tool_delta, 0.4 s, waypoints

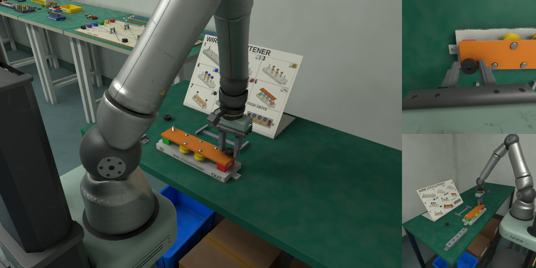R 91 553 777, 0 100 0, -83 0 56, 38. Base. Camera 627, 1 54 84, 100 -1 0

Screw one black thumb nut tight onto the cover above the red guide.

R500500500500500496500
